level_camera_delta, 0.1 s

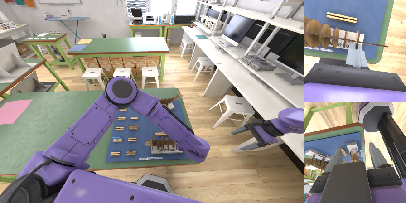R 444 519 193, -42 91 -2, 4 0 -100, 70. L 162 589 208, -1 91 42, 100 0 4, 3. Base. Camera 762, 0 75 66, 100 0 0

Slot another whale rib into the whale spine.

R500500500 L500502500500500500497 B500500500
